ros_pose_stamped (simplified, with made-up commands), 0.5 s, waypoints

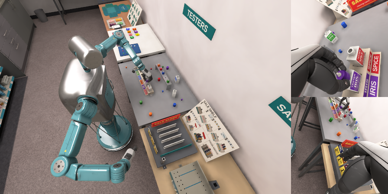R 280 -484 188, 0 0 -100, 51 86 0, 96, tips 15 -12 123, 21 106 124, 4 106 125. L 458 232 96, -1 0 -100, -88 48 1, 20, tips 16 -28 124, 24 -62 125, 6 -63 125. Base. Camera 380 -660 1114, 3 56 -83, 100 -9 -2
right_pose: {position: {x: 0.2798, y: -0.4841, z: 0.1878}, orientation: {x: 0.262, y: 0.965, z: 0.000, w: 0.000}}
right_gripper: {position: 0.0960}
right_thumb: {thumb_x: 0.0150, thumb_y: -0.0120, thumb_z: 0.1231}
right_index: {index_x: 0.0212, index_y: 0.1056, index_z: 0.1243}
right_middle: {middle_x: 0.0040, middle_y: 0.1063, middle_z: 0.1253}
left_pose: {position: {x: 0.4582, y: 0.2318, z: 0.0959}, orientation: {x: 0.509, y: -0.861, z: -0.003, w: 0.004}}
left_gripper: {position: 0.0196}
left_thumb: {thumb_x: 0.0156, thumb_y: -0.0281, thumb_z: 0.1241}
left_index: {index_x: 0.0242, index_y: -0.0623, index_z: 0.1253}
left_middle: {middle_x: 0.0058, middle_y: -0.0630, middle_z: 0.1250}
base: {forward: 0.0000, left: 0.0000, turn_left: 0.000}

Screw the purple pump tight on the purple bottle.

right_pose: {position: {x: 0.2799, y: -0.4840, z: 0.1880}, orientation: {x: 0.262, y: 0.965, z: 0.000, w: 0.000}}
left_pose: {position: {x: 0.4581, y: 0.2316, z: 0.0960}, orientation: {x: 0.255, y: -0.967, z: -0.003, w: 0.002}}
left_gripper: {position: 0.0050}
left_thumb: {thumb_x: 0.0165, thumb_y: -0.0438, thumb_z: 0.1195}
left_index: {index_x: 0.0228, index_y: -0.0545, index_z: 0.1231}
left_middle: {middle_x: 0.0057, middle_y: -0.0553, middle_z: 0.1222}
